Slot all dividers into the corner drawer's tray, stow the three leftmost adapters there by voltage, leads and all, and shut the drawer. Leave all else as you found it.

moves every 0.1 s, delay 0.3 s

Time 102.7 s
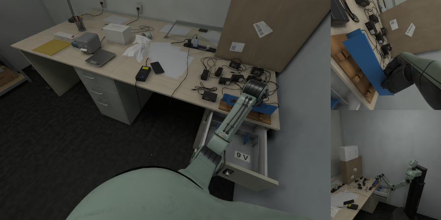C552 R626641372557581489531491595000t519545648i531563650m508565649r487550570e540638294 E482552

R494501485500484501500i497491496
R494501486501484501500
R494502486501484501500
R495501487501484501500
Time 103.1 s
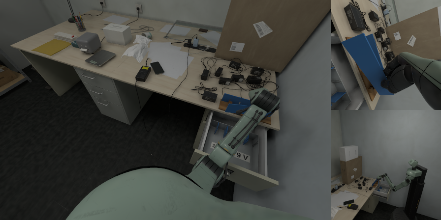C552 R623641365556582502509491599000t519546648i532562650m508565649r487551567e540643286 E482552

R494502487500484501500
R494502487500484501500
R495502487500483501500
R495502487499482502500
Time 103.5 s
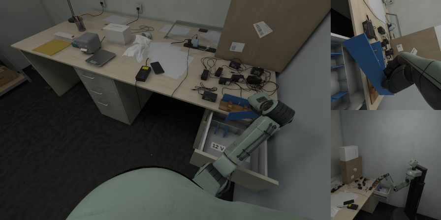C552 R620642359554583517484490598000t519546648i531562650m508565649r487551567e542645279 E482552

R495502487499482502500
R496502487499482502500
R496501487500482502500
R495501488501483502500
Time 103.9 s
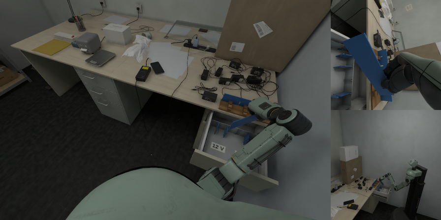C552 R617642355548583528462491592000t519546648i531562650m508565649r487551567e546645275 E482552

R495502487501484501500
R495502487502485501500
R495502488503486501500
R495503488503486500500
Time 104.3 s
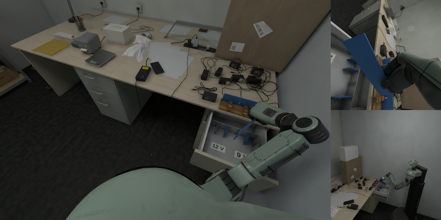C552 R614643349536584541437489577000t519546648i531562650m508565649r487551567e551643272 E482552

R495504488503487499500
R496505489503488499500
R496509490502488500500
R497514492501488500500t503516495i498492497m500494498r500501500
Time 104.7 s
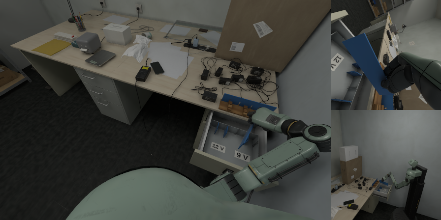C552 R611644344526581552422487561000t519546648i531562650m508565649r487551567e555641269 E482552

R498525495500491500500t503513496i498494498m500496498
R500535499499494500500t503514495i498493497m500495498
R501543501497495501500t502513495i498493497m500496498
R502545503496495502500t502515495i498491497m499495498
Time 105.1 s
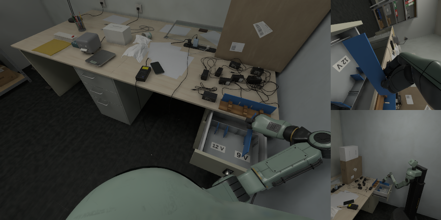C552 R609648341518579558413486547000t519546648i531562650m508565649r487551567e556641267 E482552

R502537504496495501500t502517494i498491497m499494497
R502527504497496501500t503519493i498490496m499493497
R501517503498498501500
R500510502498499500500t503520493i498490496
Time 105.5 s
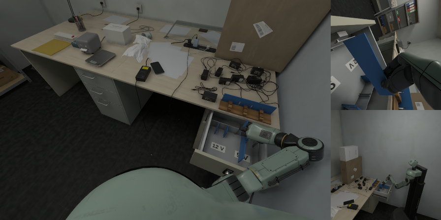C552 R610669341510582557409485538000t519545648i530563650m508564649r487552567e556641268 E482552

R501505501
Rt502514496i498493498m500496499
hold
Rm500495498
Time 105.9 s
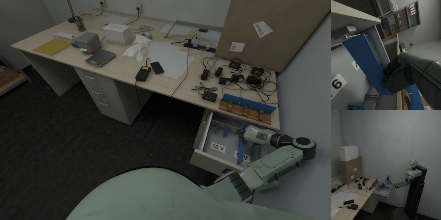C552 R610676343507583555407485535000t519546648i531562650m508564649r487552567e558638270 E482552

hold
hold
hold
R499501500500501501500
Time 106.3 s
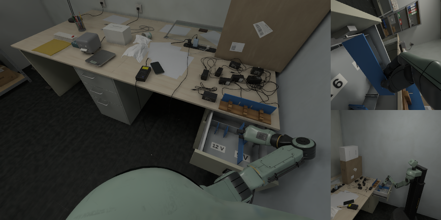C552 R610676342508583555407486535000t519545649i531563650m508565650r487552567e558638270 E482552

R499502499500503501500
R500503499
R500502500
R500502500
hold
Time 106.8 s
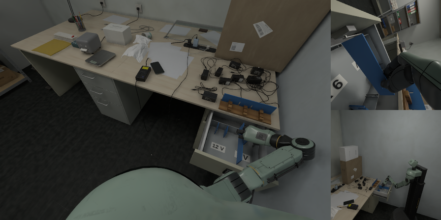C552 R610677342508584554408485537000t519545649i531563650m508565649r487552567e557639269 E482552

hold
hold
R500501500499500501500
R500503500
